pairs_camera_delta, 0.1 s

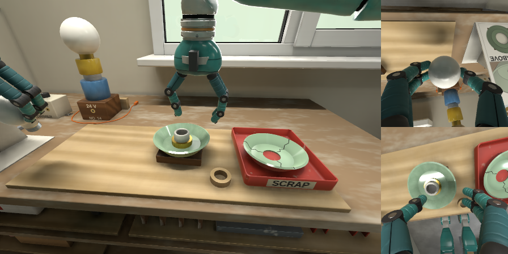R 14 -34 360, 0 83 56, 98 11 -18, 69, tips 0 -43 145, 12 43 147, -12 42 146. L -330 -34 297, -10 62 78, -98 -18 1, 51, tips 0 35 145, 12 -33 146, -12 -32 146. Base. Head 9 29. Camera 278, 0 -87 -49

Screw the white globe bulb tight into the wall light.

R: position x=+46 y=-6 z=-26 rotation rx=+4.5 ry=-4.6 rz=-3.1 grip=+1 thumb thumb_x=+0 thumb_y=+0 thumb_z=+0 index index_x=+0 index_y=+0 index_z=+0 middle middle_x=+0 middle_y=+0 middle_z=+0 | L: position x=+44 y=-4 z=+8 rotation rx=-3.0 ry=+0.1 rz=-1.1 grip=-15 thumb thumb_x=+0 thumb_y=-18 thumb_z=-5 index index_x=+0 index_y=+15 index_z=-4 middle middle_x=+0 middle_y=+15 middle_z=-4 | base forward=+0 left=+0 turn_left=+0.0 | head pan=+0.1 tilt=-0.1
